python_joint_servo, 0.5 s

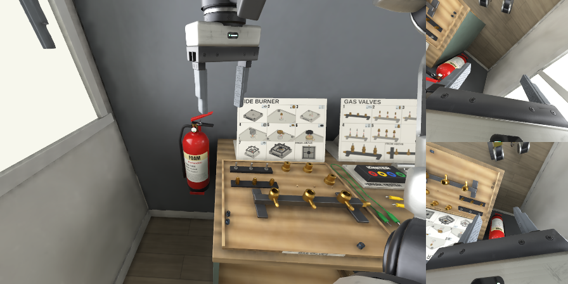R joints 151 41 -119 100 -45 99 -129, 364 -197 375, 0 0 -100, 1 100 0, 70. L joints 147 3 -133 45 -27 111 -150, 455 101 476, 0 0 -100, 0 100 0, 110. Torso joints 428. Base. Head -29 32. Camera 119 -43 464, 75 -41 -52, -48 -88 0
right.servo_j([2.634, 0.720, -2.069, 1.737, -0.793, 1.731, -2.255])
right.gripper.move(0.070)
left.servo_j([2.567, 0.058, -2.324, 0.778, -0.478, 1.938, -2.613])
left.gripper.move(0.110)
torso.move(0.428)
base.move(0.000, 0.000, 0.000)
head.move(-0.501, 0.551)

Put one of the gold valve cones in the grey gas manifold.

right.servo_j([2.459, 0.897, -2.168, 1.876, -1.039, 1.566, -2.132])
right.gripper.move(0.030)
left.servo_j([2.567, 0.058, -2.324, 0.776, -0.478, 1.940, -2.613])
